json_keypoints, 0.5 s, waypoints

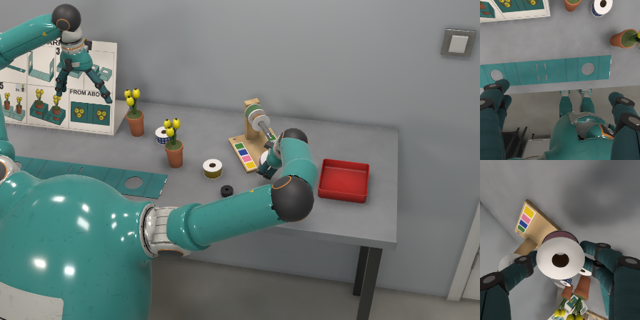R 491 -353 109, 49 40 -77, -87 19 -45, 49, tips 0 -34 145, 12 33 146, -12 32 146. L 408 163 289, 0 0 -100, 0 -100 0, 126, tips 0 75 145, 12 -74 147, -12 -74 147. Base. Camera -768 -719 1272, 70 25 -66, 32 -95 -2
{"right": {"points": [432.2, -401.7, 201.6, 521.1, -360.2, 124.3, 460.7, -346.7, 93.1], "thumb": [0.0, -33.7, 145.3], "index": [11.5, 33.4, 146.4], "middle": [-11.5, 32.0, 146.4]}, "left": {"points": [407.7, 163.2, 408.9, 407.7, 90.3, 288.9, 407.7, 236.4, 289.0], "thumb": [0.0, 75.1, 145.4], "index": [11.5, -74.1, 146.5], "middle": [-11.5, -74.1, 146.5]}, "base": [0.0, 0.0, 0.000]}

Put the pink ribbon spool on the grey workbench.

{"right": {"points": [450.9, -373.0, 205.1, 512.7, -347.9, 101.7, 460.7, -340.6, 86.8], "thumb": [0.0, -20.7, 142.7], "index": [11.5, 22.8, 144.4], "middle": [-11.5, 22.1, 144.5]}, "left": {"points": [407.9, 163.4, 409.0, 407.9, 90.3, 289.0, 407.9, 236.4, 289.0]}, "base": [0.0, -0.1, 0.000]}
